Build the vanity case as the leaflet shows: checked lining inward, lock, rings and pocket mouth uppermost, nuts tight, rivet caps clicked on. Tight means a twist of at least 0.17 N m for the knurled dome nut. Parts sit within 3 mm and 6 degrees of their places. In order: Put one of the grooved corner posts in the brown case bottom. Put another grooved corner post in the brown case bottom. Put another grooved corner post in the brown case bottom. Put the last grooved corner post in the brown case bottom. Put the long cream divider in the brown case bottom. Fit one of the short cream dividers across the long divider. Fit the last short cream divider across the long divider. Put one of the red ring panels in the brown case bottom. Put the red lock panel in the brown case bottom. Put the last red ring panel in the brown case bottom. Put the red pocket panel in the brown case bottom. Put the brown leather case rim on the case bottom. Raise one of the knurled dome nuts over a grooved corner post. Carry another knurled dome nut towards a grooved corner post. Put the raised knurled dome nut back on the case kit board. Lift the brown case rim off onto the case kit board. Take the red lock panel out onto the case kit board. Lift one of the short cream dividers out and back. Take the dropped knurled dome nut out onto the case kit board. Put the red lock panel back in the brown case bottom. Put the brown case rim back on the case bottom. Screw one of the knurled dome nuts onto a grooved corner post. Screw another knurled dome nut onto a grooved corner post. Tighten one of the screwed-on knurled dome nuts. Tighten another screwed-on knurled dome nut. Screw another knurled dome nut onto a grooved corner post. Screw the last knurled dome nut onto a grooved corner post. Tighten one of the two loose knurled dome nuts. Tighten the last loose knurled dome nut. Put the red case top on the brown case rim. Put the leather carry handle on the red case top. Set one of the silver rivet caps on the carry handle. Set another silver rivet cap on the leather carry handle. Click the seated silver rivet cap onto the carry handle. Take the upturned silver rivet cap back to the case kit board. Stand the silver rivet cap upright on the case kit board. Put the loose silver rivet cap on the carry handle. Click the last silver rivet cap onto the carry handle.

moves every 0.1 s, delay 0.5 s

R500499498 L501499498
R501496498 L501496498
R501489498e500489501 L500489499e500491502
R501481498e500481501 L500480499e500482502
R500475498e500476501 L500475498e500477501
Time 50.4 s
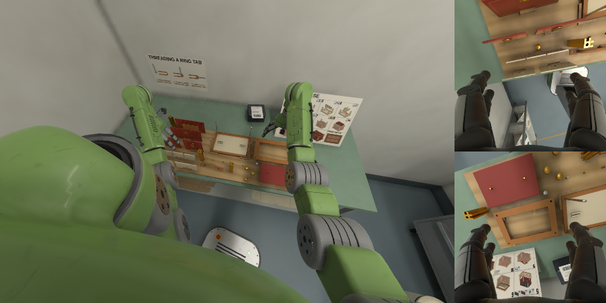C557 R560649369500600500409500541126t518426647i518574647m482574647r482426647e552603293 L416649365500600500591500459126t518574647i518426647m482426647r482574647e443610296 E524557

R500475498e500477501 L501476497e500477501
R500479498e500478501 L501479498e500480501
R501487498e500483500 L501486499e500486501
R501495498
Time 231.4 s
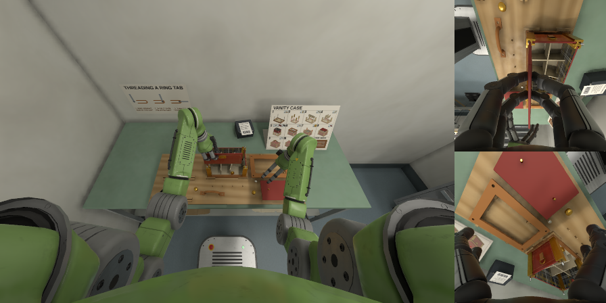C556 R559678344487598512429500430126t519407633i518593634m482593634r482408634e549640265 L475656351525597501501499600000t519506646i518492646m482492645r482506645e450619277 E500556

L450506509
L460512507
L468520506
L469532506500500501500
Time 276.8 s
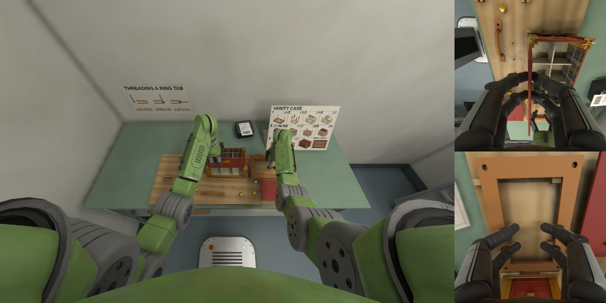C556 R562703365500600500499500400034t519475647i518525647m482525646r482475646e551632289 L483666350513599499502501600000t518506646i518492646m482492646r482507646e455620277 E500556

hold
L499499499
hold
hold
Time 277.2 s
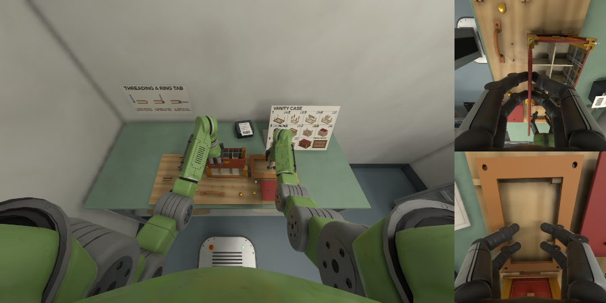C556 R562703365500600500499500400034t519475647i518525647m482525646r482475646e551632289 L483668350513599499501501600000t518506646i518492646m482492646r482507646e455621277 E500556

L499513499
L499527499
L499536499
L499537499
L499534498
L499528498
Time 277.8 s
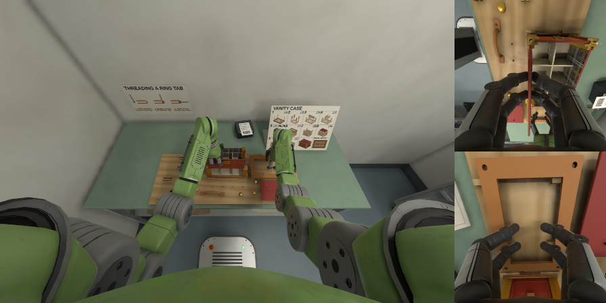C556 R562703365500600500499500400034t519475647i518525647m482525646r482475646e551632289 L483669350514599499502501600000t518506646i518492646m482492646r482507646e454622277 E500556

L499520498
L499512499
L500505499
hold
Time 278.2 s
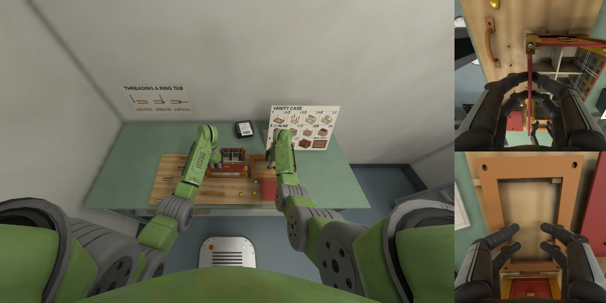C556 R562703365500600500499500400034t519475647i518525647m482525646r482475646e551632289 L483684350513599498502501600000t518506646i518492646m482492646r482507646e454627276 E500556

hold
L499499499
Rt500499500i500501500m500501500r500499500
Rt500488502i500512502m500512502r500488502 Lt500476486m500537475
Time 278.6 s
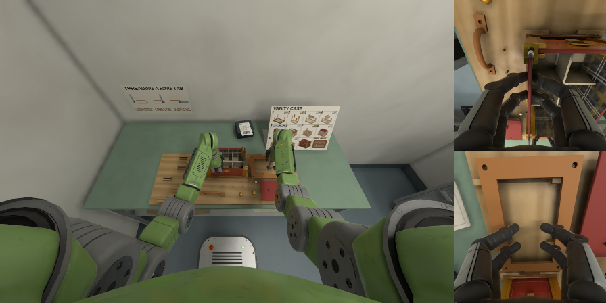C556 R562703365500600500499500400034t519475647i518525647m482525646r482475646e551632289 L483692350513599499502501600000t518506646i518492646m482492646r482507646e454629276 E500556

Rt500460501i500538501m500538501r500462501
Rt500442492i500560492m500562491r500440492
Rt500440481i500561483m500563482r500439483
Rt500461480i500546479m500545479r500455479
Rt500480486i500524485m500522486r500476485
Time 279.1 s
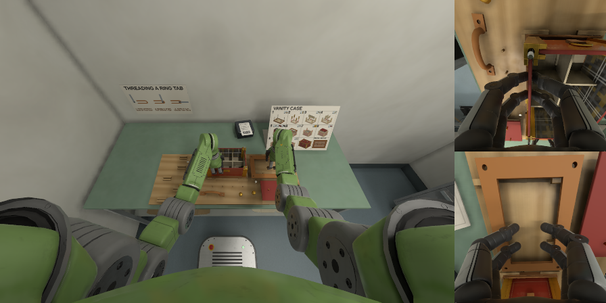C556 R562703365500600500499500400035t519475647i518525647m482525646r482475647e551632289 L483692350513599499502501600000t518506646i518492646m482492646r482507646e454629275 E500556

Rt500492493m500509493
Rt500493494
Rt500498497
Rt500503501i500497502m500496502r500503502 Lt500481490i500529482m500530482r500471481
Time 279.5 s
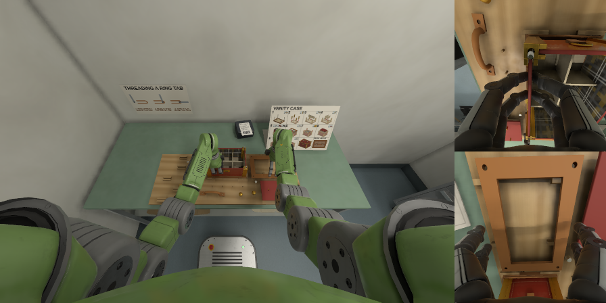C556 R562703365500600500499500400126t519407634i518592636m482594635r482408636e551632289 L483692350513599499502501600000t518506646i518492646m482492646r482507646e454629275 E500556

R500498498t500505504i500494504m500494504r500506504 Lt500493497i500511495m500511495r500489495
Rt500505504m500494503 Lt500501500i500499500m500499500r500501500
R500498498t500505505i500495503m500495503r500505503 Lt500501500
Rt500503502i500496502m500495503r500504502 Lt500502500i500499500m500499500r500501500
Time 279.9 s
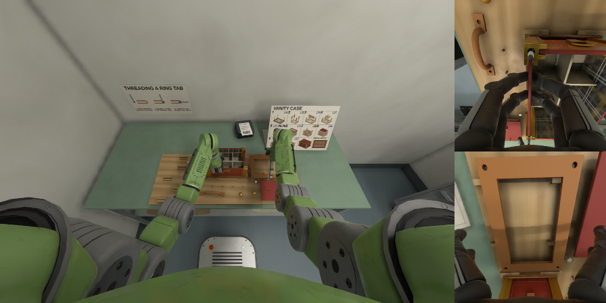C556 R562703365500600500499500400126t519399627i518601630m482602629r482399630e551632289 L483692350513599499502501600000t518507646i518492646m482492646r482507646e454629275 E500556

Ri500499501m500499501r500501501 L500499499t500502499i500499499m500499499r500501499
Rt500503502i500497502m500496503r500503502 L499496499t500505500i500495500m500494500r500506500
Rt500506504i500493505m500491505r500507505 L499483499500499500500t500507500i500491500m500491500r500509500
Rt500499500i500499500m500499500r500501500 L497470498500496500500i500493500m500493500
Rt500498499m500503497 L491469495500486500500t500504500i500497500r500504500
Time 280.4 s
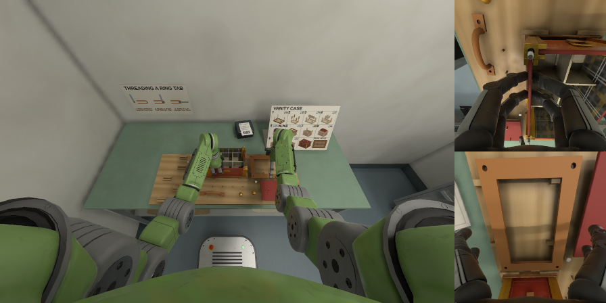C556 R562703365500600500499500400126t519406633i518594634m482593634r482406634e551632289 L483692350513599499502501600003t518509646i518490646m482490647r482509647e454629275 E500556

Ri500504497m500506496r500496497 L484477491500476501500m500499500
R499499498501500500500 L479485488499468501500i500500501
L477491487499464501500
R500499499 L478496488499466501500
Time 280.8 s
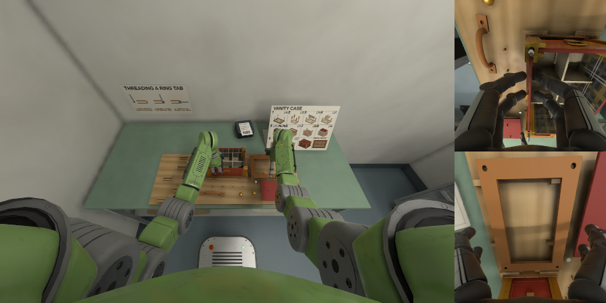C556 R562703365500600500499500400126t519410635i518589637m482587638r482411637e551632289 L483685350513599500499500600016t518516646i518483646m482483647r482516646e454628275 E500556

L480500489499469501500
L477504488499464502500
L473507486498457502500
L469511484498452501500
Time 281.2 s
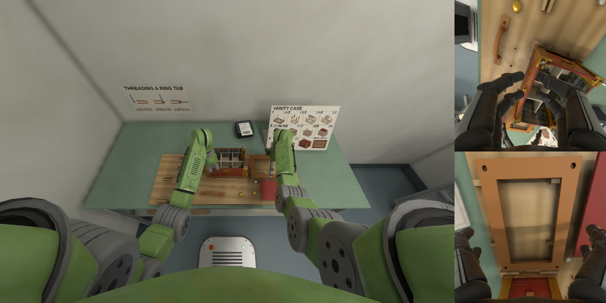C556 R562703365500600500499500400126t519407634i518593634m482592634r482407634e551632288 L475678346512599505457500590019t518517646i518482647m482482646r482517646e451629268 E500556

L468512484498450501500
L468512484498450501500
L471512485498454501500
L478509489498466501500
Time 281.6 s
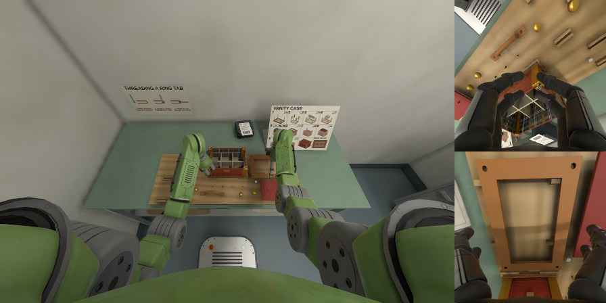C556 R562703365500600500499500400126t519407634i518593634m482593634r482407634e551632288 L465679341506599509416500555019t518517646i518482647m482482647r482517646e448632261 E500556

L486506493499478500500
L494502496500489500500
L498500498
hold
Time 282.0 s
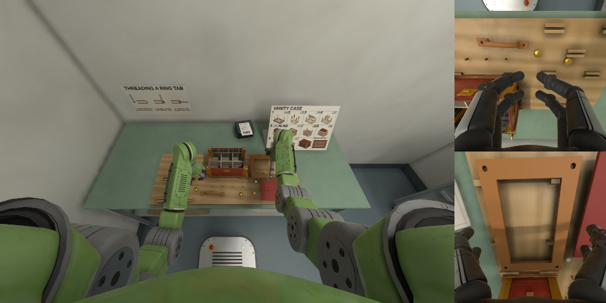C556 R562703365500600500499500400126t519407634i518593634m482593634r482407634e551632289 L453684335500600508400500494019t518517646i518482647m482482647r482517646e447635255 E500556

hold
R499507499500500501500
R499514500
R500518500
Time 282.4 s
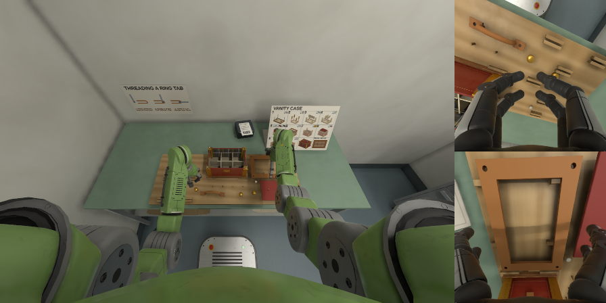C556 R562703365500600500499500400126t519407634i518593634m482593634r482407634e551632288 L448686333498600507406500466019t518517646i518482647m482482647r482517646e446637252 E500556

R500517500500500500500
R500514498
R500509499
hold
hold
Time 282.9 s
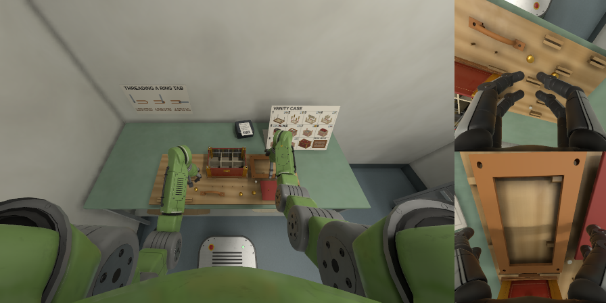C556 R562707365499600500499500400126t519407634i518593634m482593634r482407634e551632290 L448686333498600507406500466019t518517646i518482647m482482647r482517646e446637253 E500556

R500499499
hold
Rt500506505i500495504m500494505r500505504
Rt500511509i500489508m500489508r500511508
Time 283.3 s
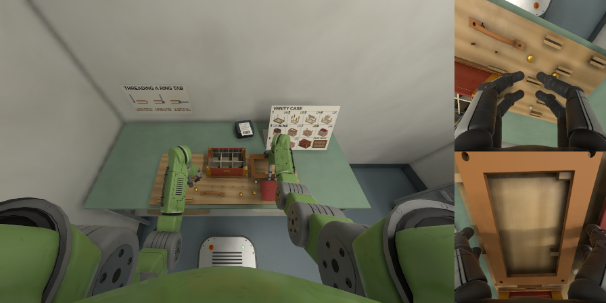C556 R562713365499600499499499400126t519407634i518593634m482593634r482407634e551631291 L448686333498600507406500466019t518517646i518482647m482482647r482517646e446637252 E500556

Rt500503502i500495502m500494503r500505502
Rt500513506i500481508m500479509r500519508
Rt500522508i500465511m500463512r500534511
Rt500530510i500456512m500454512r500545512
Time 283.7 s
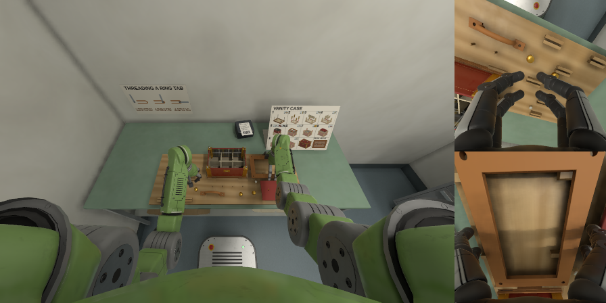C556 R562713365499600500499500400126t519407634i518593634m482593634r482407634e551631291 L448686333498600507406500466019t518517646i518482647m482482647r482517646e446637253 E500556

Ri500456511m500454511
Rr500544511
Rt500528509
Rm500454511
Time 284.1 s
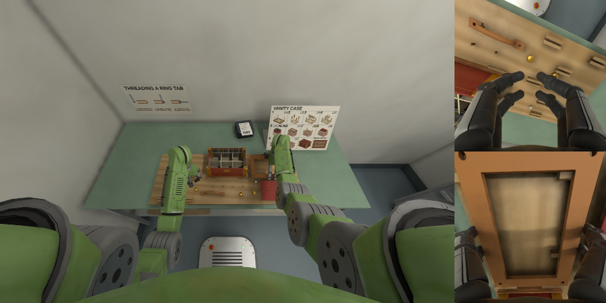C556 R562713365499600500499500400126t519414639i518586638m482586639r482414638e551631291 L448686333498600507406500466019t518517646i518482647m482482647r482517646e446637253 E500556

hold
R499492499
R498477499
R494460500
R488447499
R485446499t500527509i500457511m500455511r500542511
R485455499
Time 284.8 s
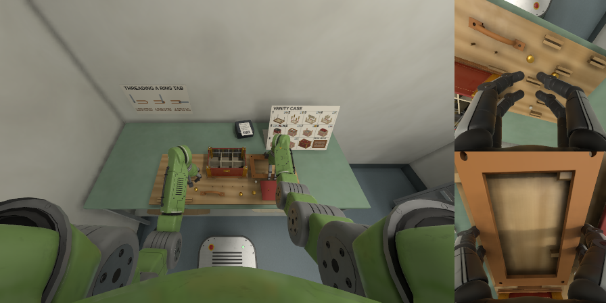C556 R562711365499600500499500400126t519415639i518586639m482585639r482415639e551631291 L448686333498600507406500466019t518517646i518482647m482482647r482517646e446637253 E500556

R485466500
R483475500i500459511m500457511r500541511
R473483500
R456491500
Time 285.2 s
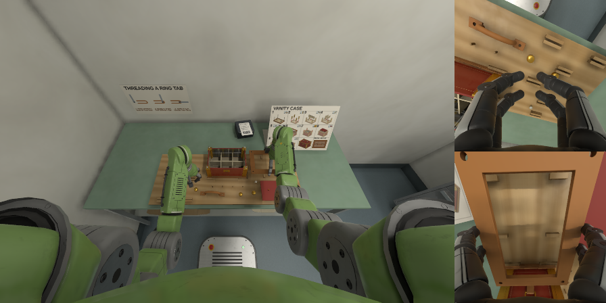C556 R559695365500600501499501400126t519415640i518586639m482585639r482415639e550632288 L448686333498600506406500466019t518517646i518482647m482482647r482517646e446637252 E500556

R442495500t500526508i500460511r500540511
R435496500
R433496500
R433497500
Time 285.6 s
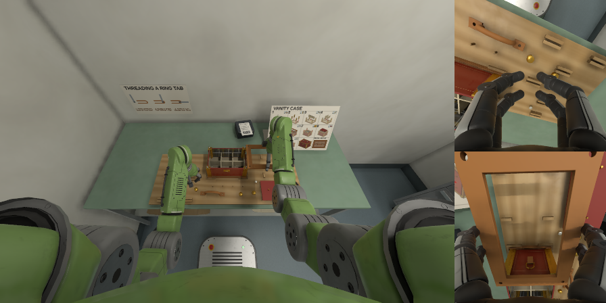C556 R550681365499600500499500400126t519415640i518586639m482586639r482415639e546630289 L448686333498600506406500466019t518517646i518482647m482482647r482517646e446637253 E500556

R435498500t500527509i500458511m500456511r500541511
R439497500
R451500500
R470505500
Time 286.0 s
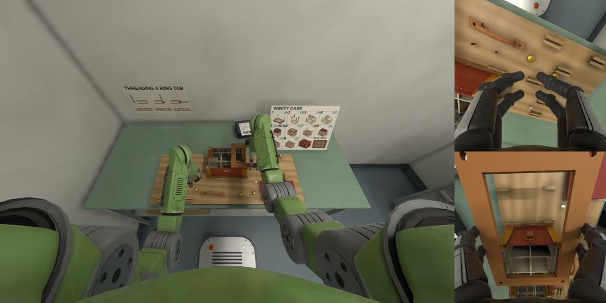C556 R524680366500600500499500400126t519415639i518586639m482585639r482415639e537629291 L448686333498600507406500466019t518517646i518482647m482482647r482517646e446637253 E500556

R486507499
hold
R501500499
hold
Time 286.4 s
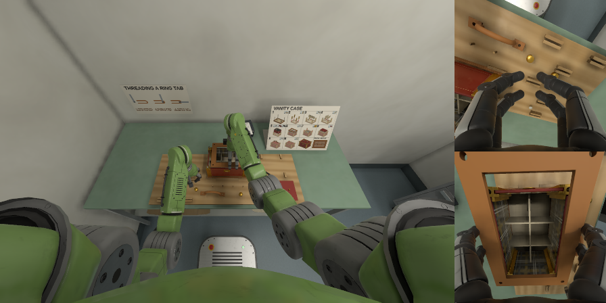C556 R499680366500600499499499400126t519415639i518586639m482585639r482415639e526624295 L448686333498600507406500466019t518517646i518482647m482482647r482517646e446637252 E500556

hold
Rt500526509i500459511m500457511r500540511
hold
R502499499
